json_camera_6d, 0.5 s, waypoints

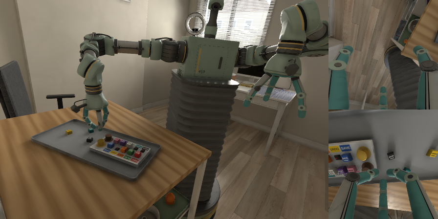R -274 68 720, -6 90 44, -53 -40 74, 20, tips 0 -19 146, 15 9 146, -15 9 146. L 332 -17 538, -10 93 35, -98 -4 -18, 142, tips 0 82 147, 71 -41 147, -71 -41 147. Base. Camera 419, 10 -93 -35
{"right": {"position": [-0.274, 0.068, 0.720], "rotation": [-0.843, 0.194, -0.501, -0.535, -0.400, 0.744], "gripper": 0.020, "thumb": [0.000, -0.019, 0.146], "index": [0.015, 0.009, 0.146], "middle": [-0.015, 0.009, 0.146]}, "left": {"position": [0.332, -0.017, 0.538], "rotation": [0.150, 0.366, -0.919, -0.984, -0.036, -0.175], "gripper": 0.142, "thumb": [0.000, 0.082, 0.147], "index": [0.071, -0.041, 0.147], "middle": [-0.071, -0.041, 0.147]}, "base": [0.000, 0.000, 0.000]}

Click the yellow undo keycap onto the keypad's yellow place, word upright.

{"right": {"position": [-0.384, 0.052, 0.745], "rotation": [-0.111, 0.604, -0.789, -0.962, -0.265, -0.067], "gripper": 0.029, "thumb": [0.000, -0.023, 0.147], "index": [0.020, 0.011, 0.147], "middle": [-0.020, 0.012, 0.147]}, "left": {"position": [0.331, -0.015, 0.537], "rotation": [0.151, 0.366, -0.918, -0.984, -0.036, -0.176], "gripper": 0.142, "thumb": [0.000, 0.082, 0.147], "index": [0.071, -0.041, 0.147], "middle": [-0.071, -0.041, 0.147]}, "base": [-0.001, 0.000, 0.000]}
